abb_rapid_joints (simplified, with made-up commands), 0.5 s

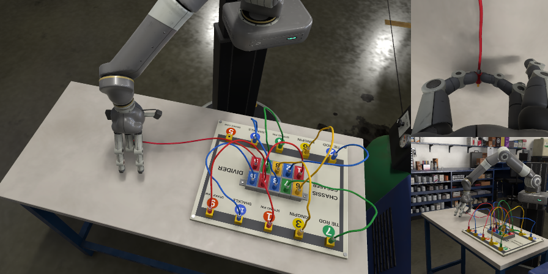R joints 37 50 -31 94 23 53 -85, 380 -508 57, 6 0 -100, 96 -26 6, 5, tips 0 -16 158, 30 102 173, 0 12 160, -30 102 173. Torso joints 811. Base. Camera 986 -405 919, -55 12 -83, 22 98 0
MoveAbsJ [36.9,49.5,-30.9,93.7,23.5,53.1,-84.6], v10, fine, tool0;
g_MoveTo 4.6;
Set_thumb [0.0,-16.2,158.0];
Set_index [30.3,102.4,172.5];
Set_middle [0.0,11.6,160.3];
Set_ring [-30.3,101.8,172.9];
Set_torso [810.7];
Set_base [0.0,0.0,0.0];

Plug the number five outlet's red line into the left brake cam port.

MoveAbsJ [46.8,43.7,-27.7,92.5,19.5,83.8,-88.0], v200, fine, tool0;
g_MoveTo 0.0;
Set_thumb [0.0,-5.2,152.0];
Set_index [30.3,104.4,171.0];
Set_middle [0.0,-6.5,148.8];
Set_ring [-30.3,104.0,171.8];
